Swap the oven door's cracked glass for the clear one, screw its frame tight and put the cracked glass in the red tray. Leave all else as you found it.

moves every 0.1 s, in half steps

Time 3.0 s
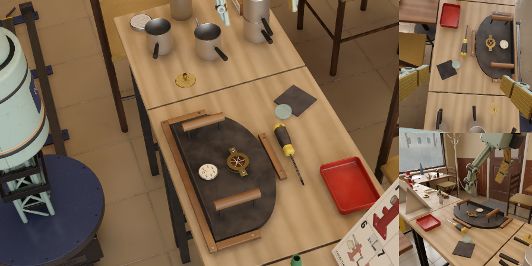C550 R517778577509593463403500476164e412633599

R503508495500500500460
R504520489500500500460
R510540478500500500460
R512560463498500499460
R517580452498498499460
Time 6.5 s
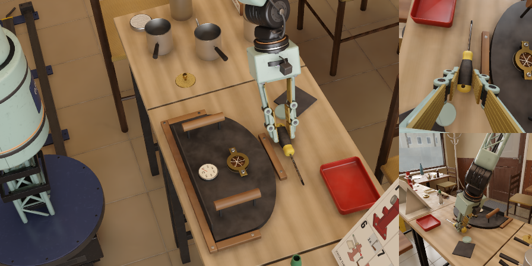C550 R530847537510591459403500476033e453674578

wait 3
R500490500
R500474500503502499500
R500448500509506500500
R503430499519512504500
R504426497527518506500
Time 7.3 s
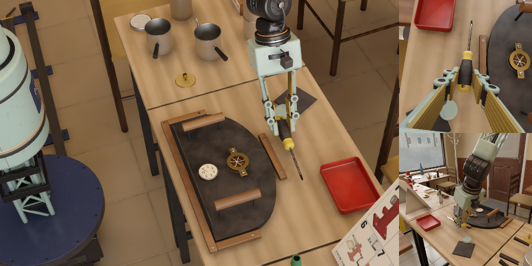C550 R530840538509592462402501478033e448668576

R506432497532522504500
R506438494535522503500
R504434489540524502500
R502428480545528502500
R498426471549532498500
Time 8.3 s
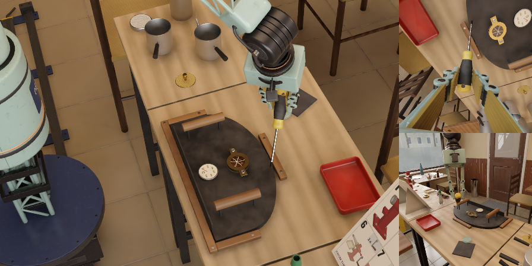C550 R525802522514592537406501534033e427657536

R445452435552536476500
R431460434551536474500
R423472437548536472500
R419484441544534470500
R420496451539530471500
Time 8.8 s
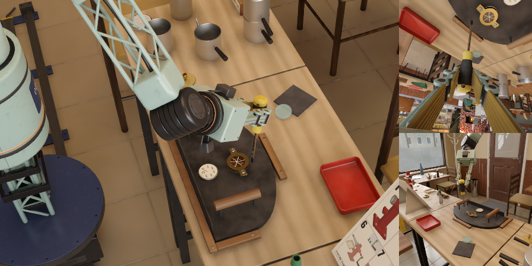C550 R508793507550563559423502563033e406654511

R440514464530522480500
R463530480518512489500
R485532494508502498500
R496522500
R500512500
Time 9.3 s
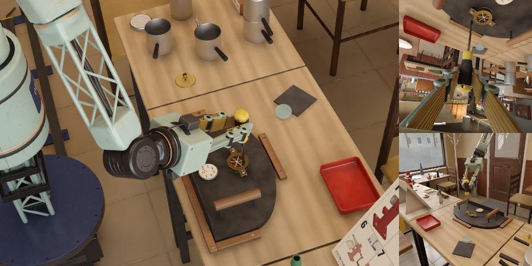C550 R498798501563547562430500572033e402660498

hold
hold
hold
R498506499
R499514497
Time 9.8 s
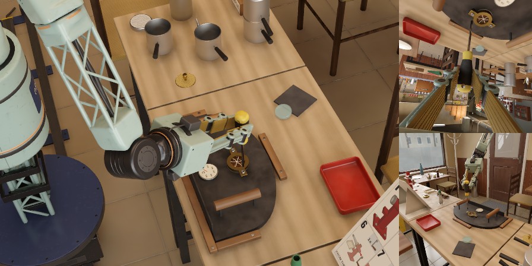C550 R498799501563548561430500572033e402660498

R499518497
R500516500
R500514500
R500512500
R500512500
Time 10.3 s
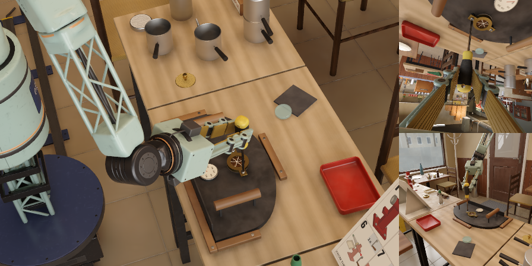C550 R498803501563548561430500572033e403663496

R500508500499500502500
R500504500491500509500
R501502503482500520500
R503502504474500527500
R504502505471500527500
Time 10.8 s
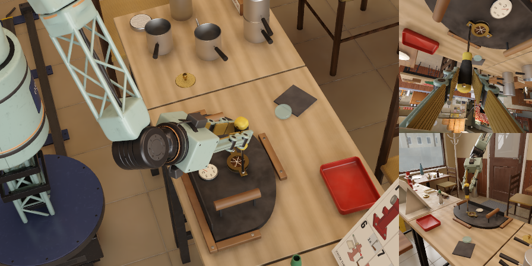C550 R499803501556561556430499571033e403657504

R503502504467502530500
R503502506466502532500
R503502506464502532500
R504504505463502537500
R504504505464500535500
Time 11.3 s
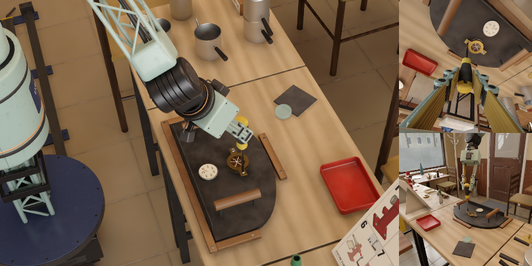C550 R499803502537585537430499572032e405645524

R506504506465500533500
R504506505466500532500
R506506506467500530500
R505508503468500528500
R503508504472500526500
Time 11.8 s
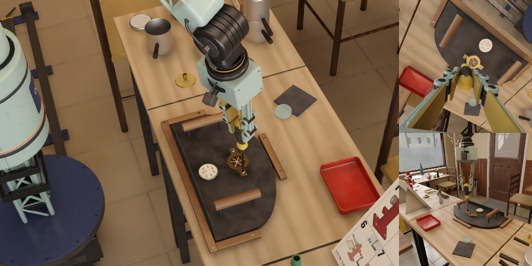C550 R501802503510599511430499572032e414644540

R502508501480500519500
hold
R498508499496500503500
hold
R500508500
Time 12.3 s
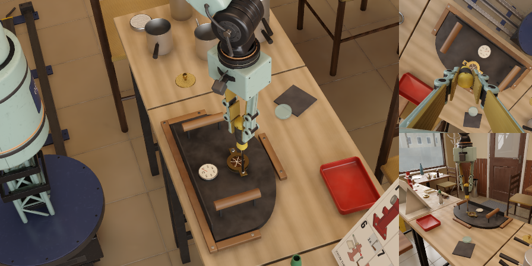C550 R501802504501600500430500572031e417645544

R502508501
R503506502
R501506503498476499500
R501506503500442500500
R500506500501420498500
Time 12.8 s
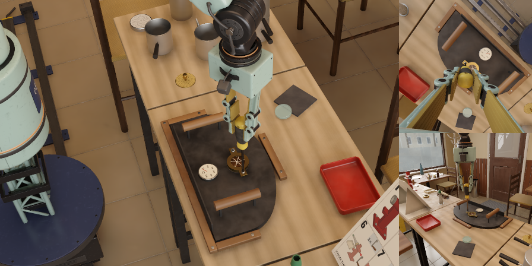C550 R501802504500600499418500557031e418645544

R500506500501414498500
R500506500501414498500
R500506500500414500500
R500506500500414500500
R499506502500414500500
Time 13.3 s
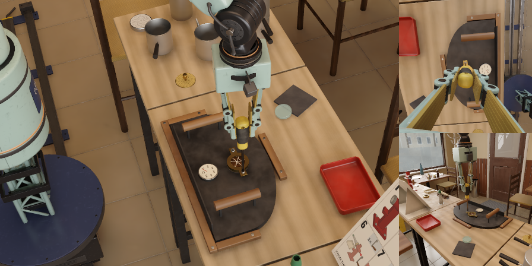C550 R502802504500600500401500484031e418645544

R497506501500414500500
R500504500500414500500
R500504500500416500500
R500504500500416500500
R500504500500414500500
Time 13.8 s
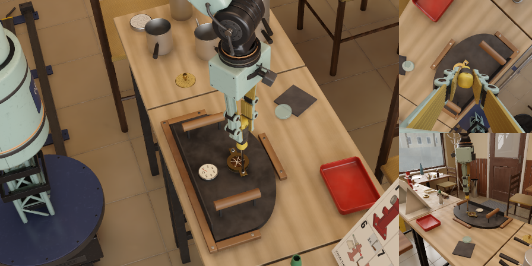C550 R501802504500600500440500420031e417645544

R500504500500414500500
R500504500500414500500
R500504500500414500500
R500504500500414500500
R500504500500414500500
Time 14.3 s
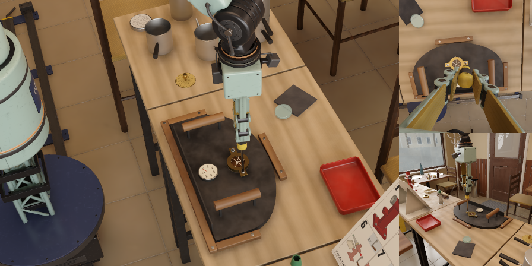C550 R501802504500600500514500401031e417645544

R500504500500416500500
R500504500500414500500
R501504498500414500500
R500504500500414500500
R500504500500414500500
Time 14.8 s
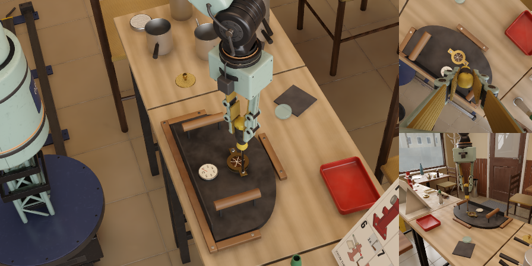C550 R501802504500600500574500433031e418645544

R500504500498416499500
R500504500500416500500
R500504500500414500500
R500504500500414500500
R500504500498414499500
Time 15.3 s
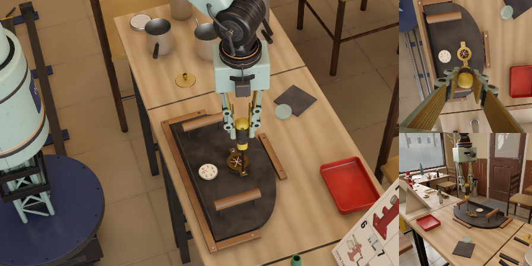C550 R501802504500600500599500511031e418645544

R500500500498430499500
R500490500500462500500
R500484500500504500500
R500488500500546500500
R500498500500572500500
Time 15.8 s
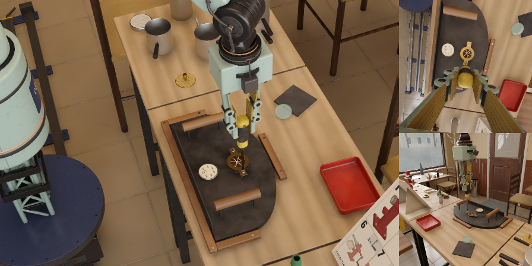C550 R501800504500600500594500535031e417644544

R500502500500582500500
R500498500500582500500
R500498500500582500500
R500500500500582500500
R500500500500582500500
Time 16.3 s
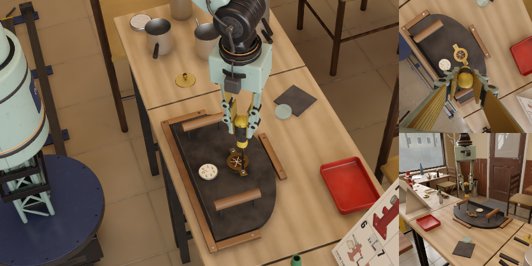C550 R502800504500600500590500456031e417644544

R500500500500582500500
R500500500500582500500
R498500499500582500500
R498500499500582500500
R500498500500584500500
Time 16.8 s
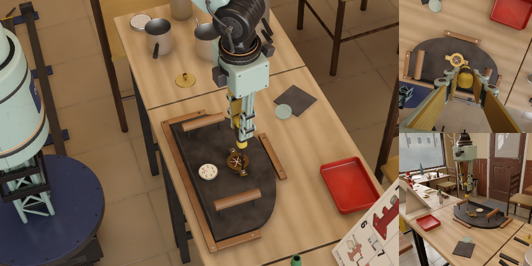C550 R501800504500600500535500406031e417644544

R501500503500584500500
R499500502500582500500
R500500500500582500500
R500498500500582500500
R500498500500582500500
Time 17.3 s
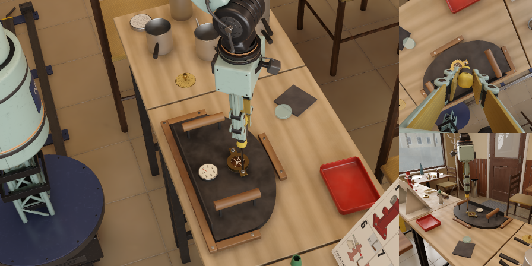C550 R501800504500600500468500405031e417644544

R500500500500582500500
R500500500500584500500
R500500500500584500500
R500500500500582500500
R502500501500582500500
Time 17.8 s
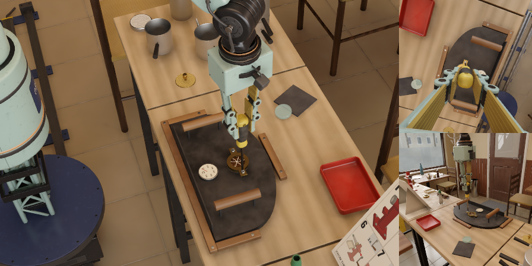C550 R501800504500600500408500460031e417644544

R502500501500582500500
R500500500500582500500
R500500500501582498500
R500502500501584498500
R500500500500584500500
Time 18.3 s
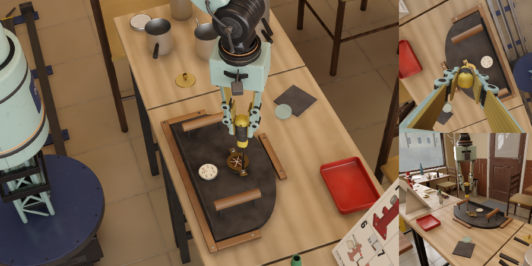C550 R502801504500600500406500534031e417644544

R500500500500584500500
R500500500500582500500
R500502500500582500500
R500502500500582500500
R500500500500564500500
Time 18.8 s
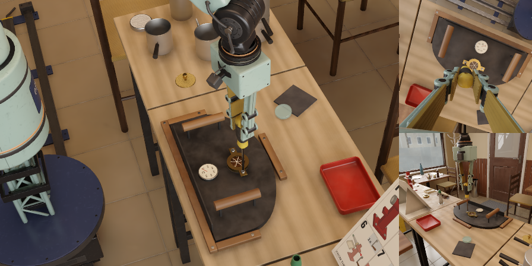C550 R502801504500600500448500586031e417644544

R500498500500532500500
hold
R500500500500502500500
hold
hold
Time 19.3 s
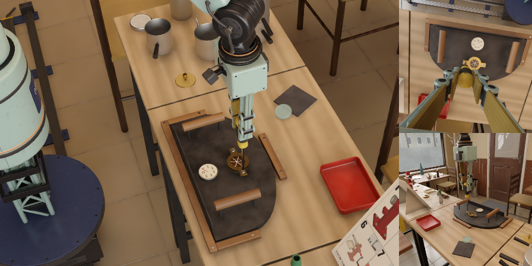C550 R502801504500600500469500595031e417644544

R500508500
R500514500500494500500
R500512500500466500500
R500504500500436500500
R500504500500420500500
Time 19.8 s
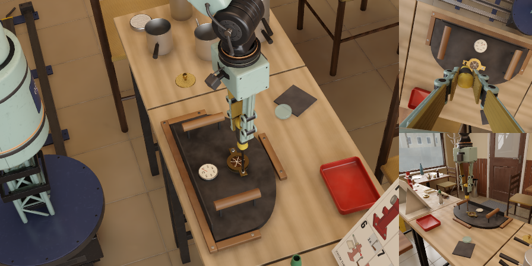C550 R501802504501600500454500589031e417645544

R502504501499416502500
R500502500500414500500
R500502500500414500500
R498502499500414500500
R500502500500414500500
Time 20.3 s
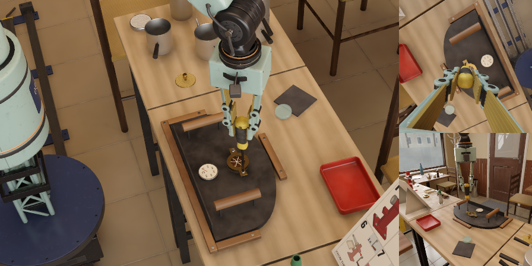C550 R502802504500600501405500533031e417645544

R500502500498414499500
R500502500498414499500
R500502500498414499500
R500502500498414499500
R500502500500416500500
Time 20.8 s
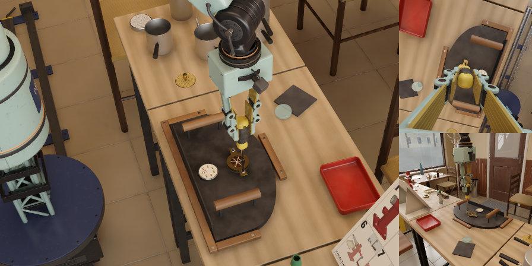C550 R501802504500600500410500457031e417645544

R500502500500416500500
R500502500500414500500
R500502500498414499500
R500502500498414499500
R500502500500414500500
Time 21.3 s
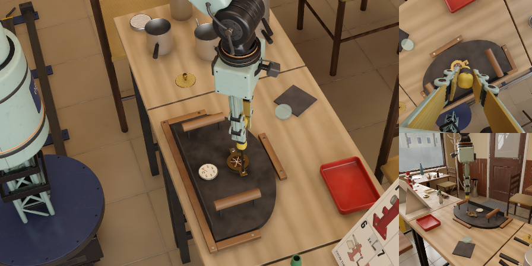C550 R501802504500600500473500404031e417645544

R501502498500416500500
R500502500500414500500
R500502500500414500500
R500502500500414500500
R500502500500416500500
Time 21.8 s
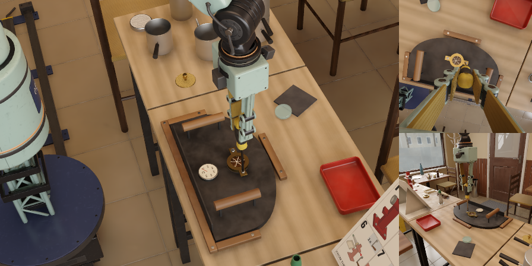C550 R501802504500600500548500412031e417645544

R500502500500416500500
R500502500500416500500
R500502500500414500500
R501502498502414501500
R500502500502414501500
